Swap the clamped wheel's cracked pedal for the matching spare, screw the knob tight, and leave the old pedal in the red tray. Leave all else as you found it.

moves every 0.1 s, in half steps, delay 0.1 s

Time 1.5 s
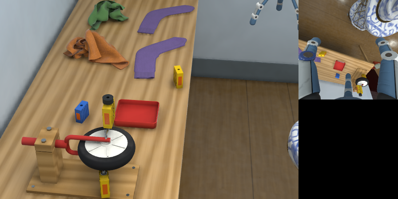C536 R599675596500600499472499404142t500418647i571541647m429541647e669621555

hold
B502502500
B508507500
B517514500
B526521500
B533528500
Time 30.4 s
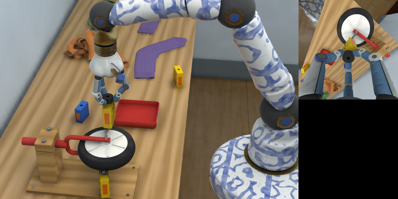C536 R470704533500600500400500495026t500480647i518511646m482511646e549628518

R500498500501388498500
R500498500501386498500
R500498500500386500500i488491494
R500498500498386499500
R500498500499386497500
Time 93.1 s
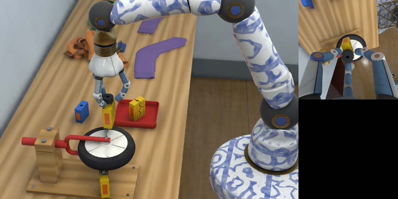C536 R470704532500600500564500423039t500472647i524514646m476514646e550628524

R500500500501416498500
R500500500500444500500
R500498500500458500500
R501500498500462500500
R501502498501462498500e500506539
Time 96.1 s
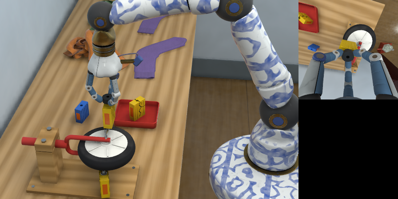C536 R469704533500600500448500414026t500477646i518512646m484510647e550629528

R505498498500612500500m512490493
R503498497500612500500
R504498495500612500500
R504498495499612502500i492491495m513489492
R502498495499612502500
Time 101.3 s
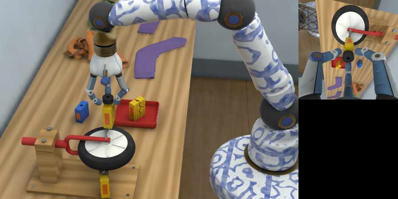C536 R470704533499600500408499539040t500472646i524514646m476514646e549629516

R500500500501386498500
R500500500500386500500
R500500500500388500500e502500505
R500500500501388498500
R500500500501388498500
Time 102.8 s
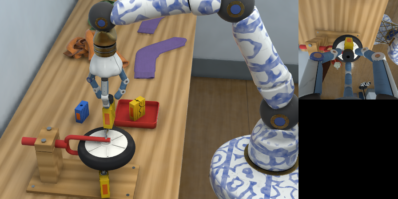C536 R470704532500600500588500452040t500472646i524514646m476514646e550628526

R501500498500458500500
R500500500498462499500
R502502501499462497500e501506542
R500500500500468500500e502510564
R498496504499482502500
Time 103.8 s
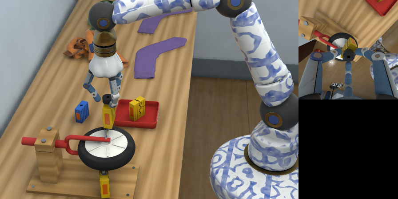C536 R470704532500600500600500494040t500472646i524514646m476514646e551630535

R499500502500504500500i497498500m504498500
R499500502500504500500t500504500i497498500m504498500
R500500500500504500500t500504500i497498500m504498500
R501500498500506500500t500504500i497498500m504497500
R501500498500510500500t500499500i501500500m504497500
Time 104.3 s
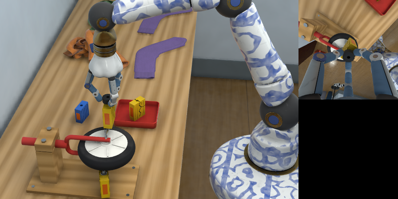C536 R470704533500600500600500491029t500478646i521512646m481511646e551630535

R500500500500518500500m501499500
R500500500500532500500t500509496i489494495m509494495
R500500500500552500500t500518492i478488488m519488488
R500498500500572500500t500517493i478489489
R500498500499592502500t500519491i477488487m521487486
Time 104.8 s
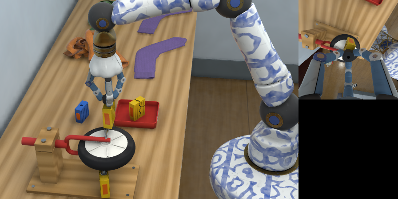C536 R470704533500600500592500461026t500479646i520510646m484510646e551630534

R502498501499606502500t500521490i474486485m524485484
R502498501500612500500t500523488i472484482m527484481
R503498499500612500500t500525486i470483479m529483478
R503498499500612500500
R503498499500614500500
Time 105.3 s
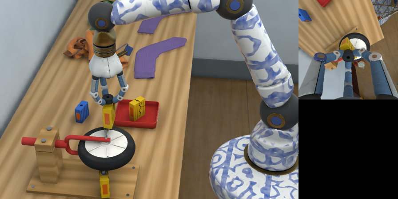C536 R470704533500600500521500402025t500479646i518510645m484509645e551629530

R503498499499612502500t500526486i471483480
R503498499499612502500
R503498499500612500500
R502498496500614500500
R502498496499614502500
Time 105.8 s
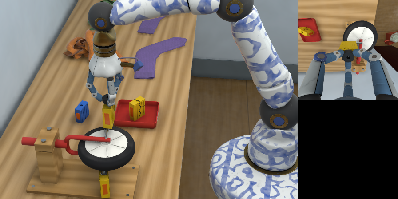C536 R470704533500600500428500431024t500480646i518511645m484510645e550629527

R502498496499612502500
R502498496499612502500
R502498496499612502500
R502498496500612500500
R500498496500612500500
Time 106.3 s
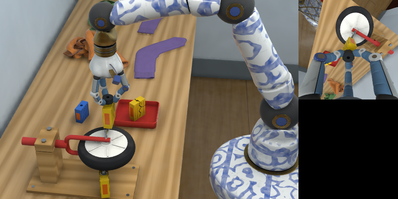C536 R470705533500600500403500525024t500480646i518511645m484510646e550628524

R499498497499612502500
R499498497501612503500
R499498497501614503500
R499498497499612502500
R499498497499612502500
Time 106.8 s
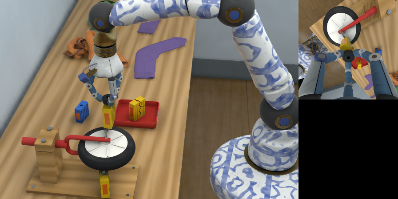C536 R470705533500600500471500596024t500480646i518511646m484510646e550628520

R496498498500614500500
R498498499502614501500
R498498499501612503500
R498498499501612503500
R497498501499614502500
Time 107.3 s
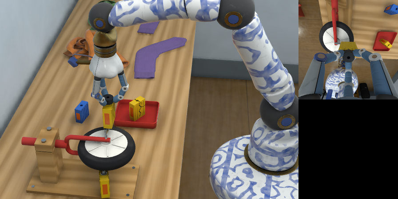C536 R470705533500600500566500575024t500480646i518511646m484510646e549629517

R497498501500614500500
R499498502500602500500
R499498502500576500500
R499498502500556500500
R499498502500546500500e494504478
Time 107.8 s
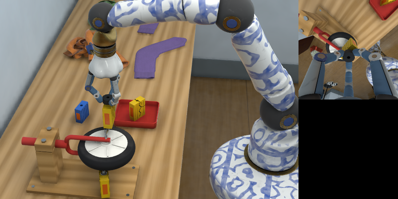C536 R470705533500600499600500500025t500480646i520510646m485512645e548629514

R501500503501544498500t499524486i468484478m527480479e484514443
R500500500500496500500e502500505
Rt499525486i466487478m525479480
hold
hold
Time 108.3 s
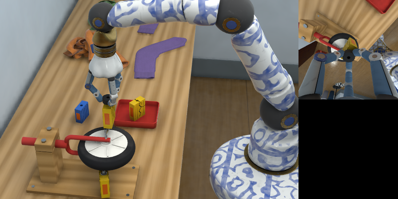C536 R470705533500600499599500489024t500481645i519510646m485511645e548630513

hold
R502500501500508500500
R502500501500518500500e494504478
R502500501500524500500e486510457
R502500501500526500500e482516446
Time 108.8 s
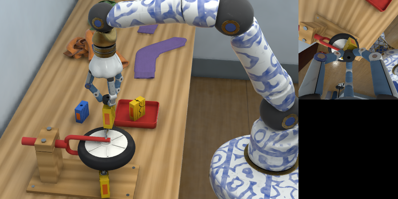C536 R470705533500600499598500482025t500480645i520510646m485512645e547630511

R502500501500526500500e481520444
R502500501500524500500e480524445
R502500501500520500500i466488478m525478479e484520458
R502500501500514500500
R502500501500510500500e491512481
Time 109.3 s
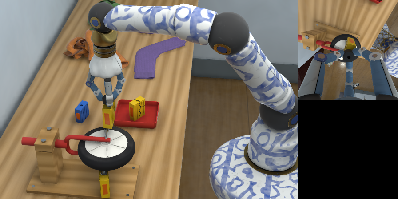C536 R470705533499600499593500464025t500480645i521509646m486512645e543635498

R502498501501510498500i464489478m524477479e490514478
R502500501501510498500e489514480
R504500502500510500500m523475479e490512483
R504498502500510500500e491514481
R504498502500512500500i463491478e490514483
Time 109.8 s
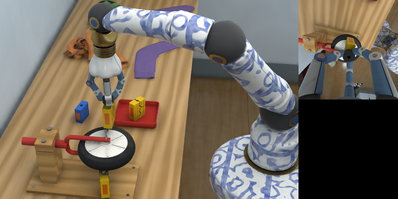C536 R469705533500600500591500458025t500480645i522508646m487513645e541638493

R502500501500498500500e503494508
hold
Ri462493478m522473479
hold
hold
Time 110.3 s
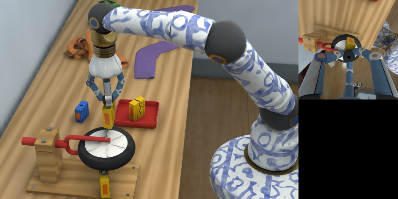C536 R469705533500600500591500459025t500480645i522508646m487513645e541638493

R502500501500498500500t500513494i479494491m514487491
R502500501500496500500t500501500i500499500m501500500
Rt500499500i501500500m499500500
R500498500500500500500t500499500i501501500m499501500
R500488500t500499499i501501499m498501499
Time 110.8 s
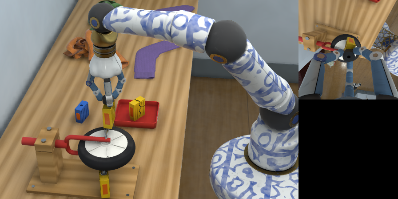C536 R470705533500600500592500461029t500478646i524508646m486514646e541637493

R500476500t500498500i501502500
R502462501t500491500i506506500m489504500
R504450500t500485500i510510500m484506501
R516440498t500481500i514511500m480507501e510494498
R529436498t500481500i516511500m481508501e519490491
